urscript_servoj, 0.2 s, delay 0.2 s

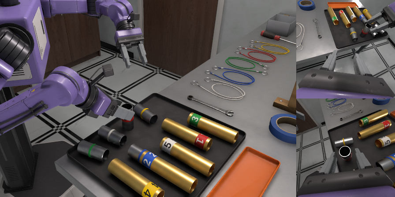R joints 129 135 69 134 72 82 -46, 383 -431 81, 69 31 -65, 41 -91 -1, 58. L joints 85 11 101 93 68 60 -14, 464 -205 113, 13 -74 -66, -98 -18 0, 52. Torso joints 595. Camera 322 -1075 553, 17 81 -56, 98 -21 0
servoj([2.2543, 2.3602, 1.2128, 2.3364, 1.2490, 1.4284, -0.8063]) # right
rq_move(99) # right
servoj([1.4876, 0.1882, 1.7631, 1.6286, 1.1846, 1.0467, -0.2402]) # left
rq_move(115) # left
set_torso([0.595])

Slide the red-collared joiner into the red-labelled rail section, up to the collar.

servoj([2.2704, 2.3279, 1.1441, 2.3278, 1.2219, 1.3703, -0.7610]) # right
